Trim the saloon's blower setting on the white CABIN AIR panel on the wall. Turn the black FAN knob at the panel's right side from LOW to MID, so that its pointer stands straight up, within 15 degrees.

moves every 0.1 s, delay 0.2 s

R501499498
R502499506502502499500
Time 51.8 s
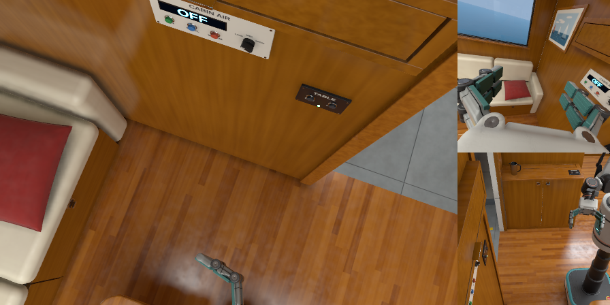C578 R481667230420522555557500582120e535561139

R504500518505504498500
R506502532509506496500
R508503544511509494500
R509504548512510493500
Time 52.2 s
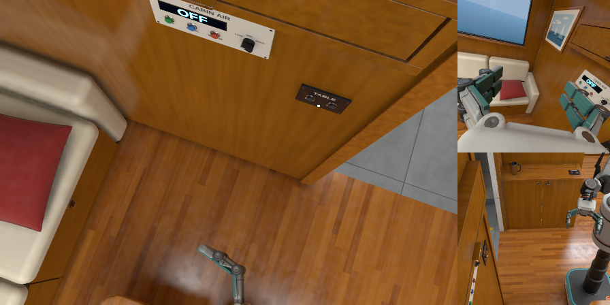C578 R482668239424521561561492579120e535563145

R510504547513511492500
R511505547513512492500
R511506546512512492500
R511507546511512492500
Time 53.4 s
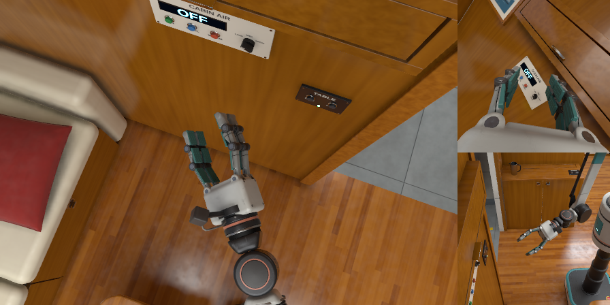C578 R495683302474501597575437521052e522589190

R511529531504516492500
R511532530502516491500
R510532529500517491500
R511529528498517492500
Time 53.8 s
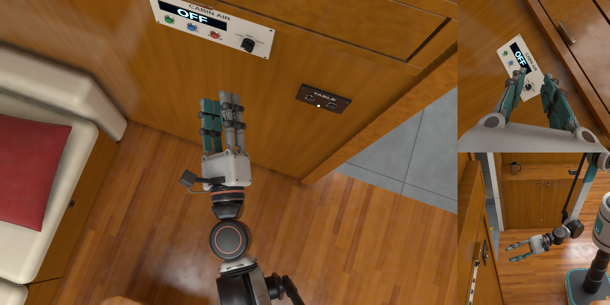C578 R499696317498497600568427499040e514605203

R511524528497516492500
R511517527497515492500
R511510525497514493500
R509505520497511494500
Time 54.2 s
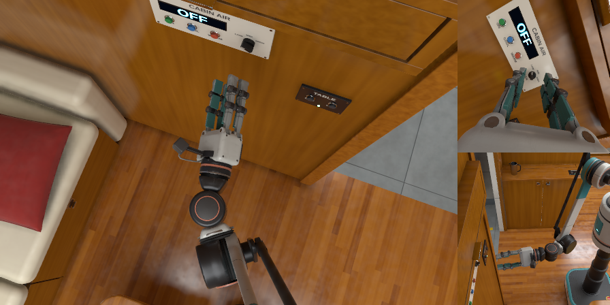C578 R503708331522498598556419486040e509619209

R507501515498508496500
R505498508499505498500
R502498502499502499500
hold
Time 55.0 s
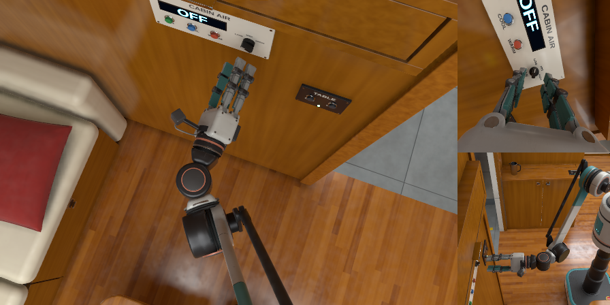C578 R506710338534500594548414482040e507624211

R502497498
R502496497
hold
hold
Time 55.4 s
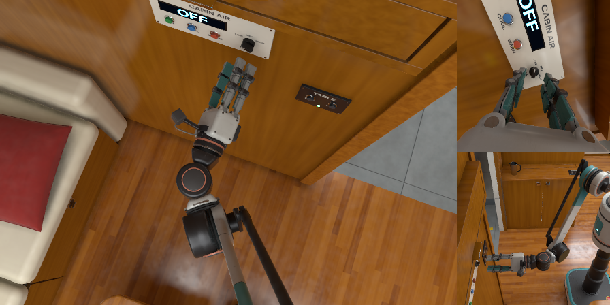C578 R507709338534500594548414482040e507623211

hold
R503499508
R507499517500500500488
R509499519
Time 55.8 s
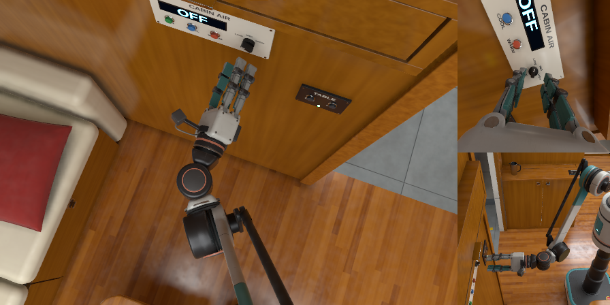C578 R507709340534500594548414482040e507624211

R508498517
R506498513
R504498508
hold
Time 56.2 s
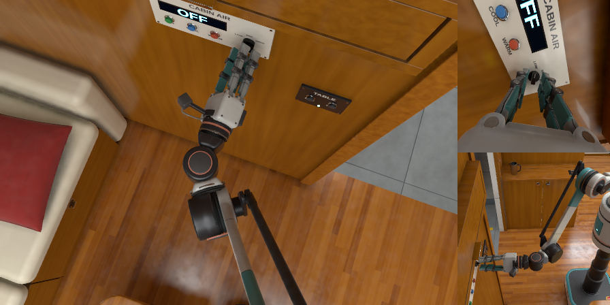C578 R510710348535500594548414483028e510628213

R501498499
R501498498501499500472
hold
R501498499500500500500
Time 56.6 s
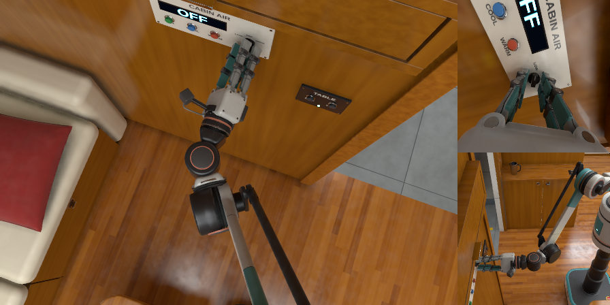C578 R510709349534500594548414482028e510628214

hold
hold
hold
hold
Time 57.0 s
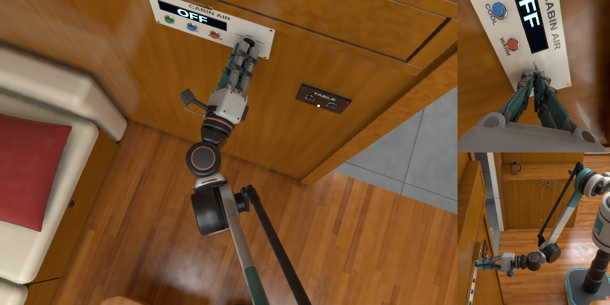C578 R511709349534500594548414482010e510628214

hold
R501498499504500511500
R501498499508500523500
R501498499512500532500
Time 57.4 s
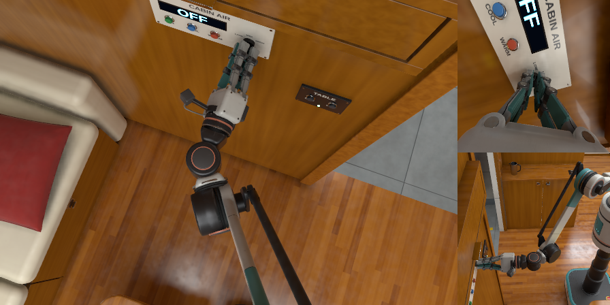C578 R511709349534500594554418480010e510628214

R501498499514500538500
R501498498514500540500
R501498498514500538500
R501498498511500531500
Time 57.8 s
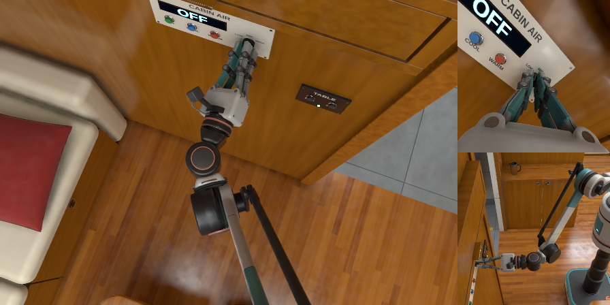C578 R510710349534500594587463468010e510628214

R501498498508500522500
R501498498505500512500
hold
hold
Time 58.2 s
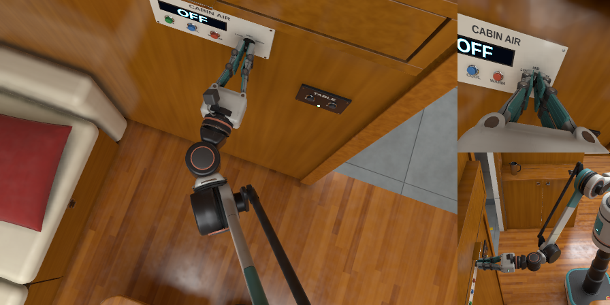C578 R510710349534500594594500466010e510628214

R501498498500500500500
hold
R501498498500500500518
hold
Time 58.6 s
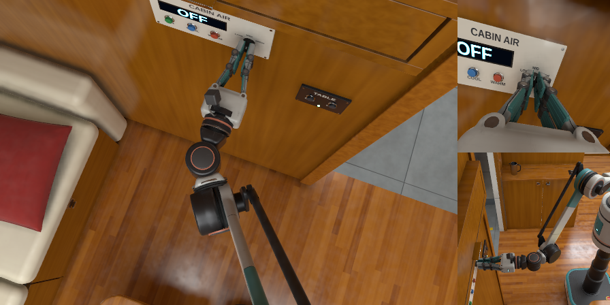C578 R510710349534500594594500466010e510628214

hold
hold
hold
hold
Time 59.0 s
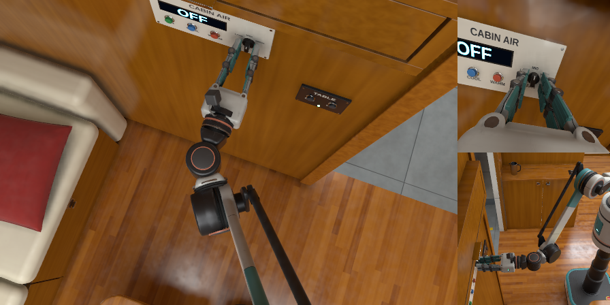C578 R511710349534500594594500466028e510628214

R499498493500500500532
R496498484
R492497474
R489498466
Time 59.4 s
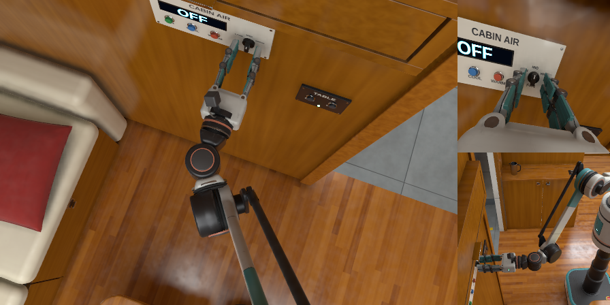C578 R510710346534500594594500466060e510627213

R488498464
R489498466
R491499472
R494499479
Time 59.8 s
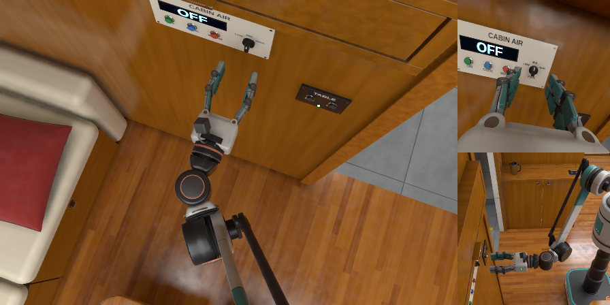C578 R504709331534500594594500466060e505621209

R496499487
hold
R501498498
hold
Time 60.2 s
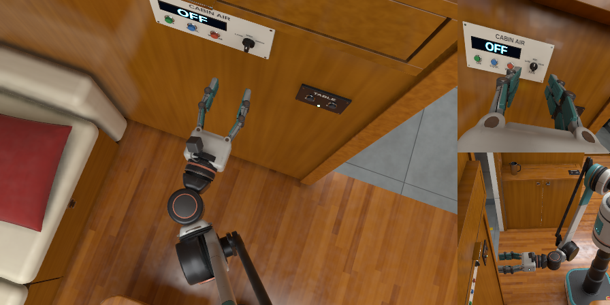C578 R502710326534500594594500466060e503620208

hold
hold
hold
hold
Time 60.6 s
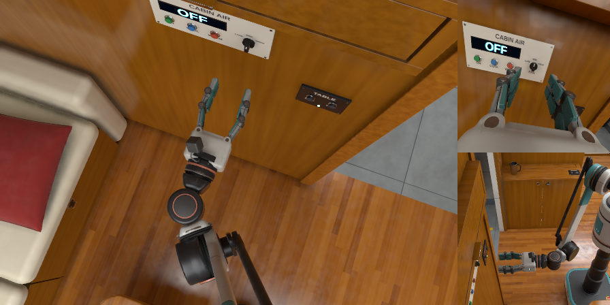C578 R502710326534500594594500466060e503620208

hold
hold
hold
hold
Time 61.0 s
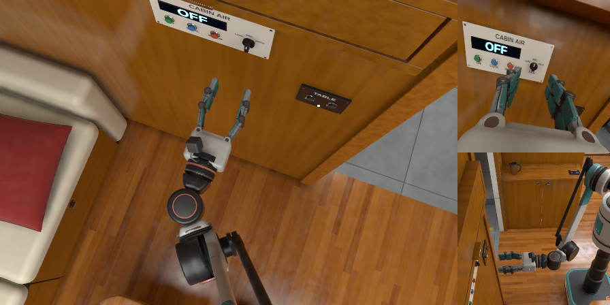C578 R502710326534500594594500466060e503620208

hold
hold
hold
hold
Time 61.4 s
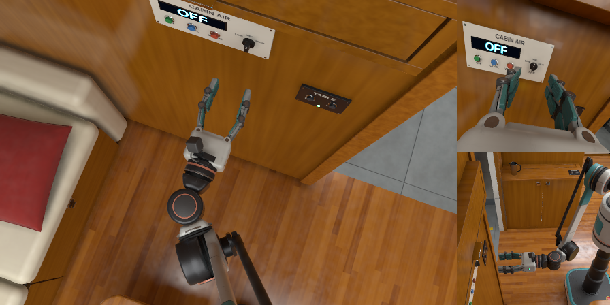C578 R502710326534500594594500466060e503620208

hold
hold
hold
hold
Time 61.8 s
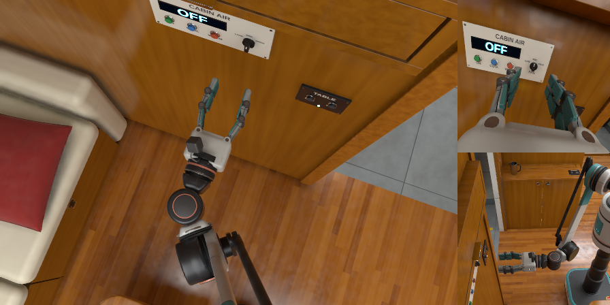C578 R502710326534500594594500466060e503620208

done
